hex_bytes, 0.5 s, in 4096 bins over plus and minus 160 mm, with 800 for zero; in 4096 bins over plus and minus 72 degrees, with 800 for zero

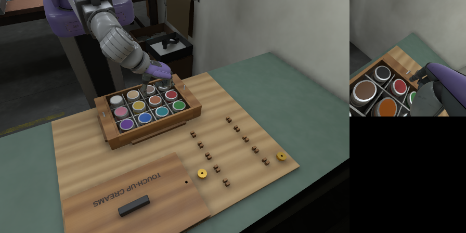R -55 463 535, 0 100 0, 88 0 48, 60, tips 15 -7 122, 15 100 120, 6 36 86, -9 31 77, -18 32 69. Base. Camera 1384, 0 75 66, 100 0 0

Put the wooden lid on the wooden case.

4AF5CB8117FF805C525A58008008008008008008008008008008008008028047FA800800800
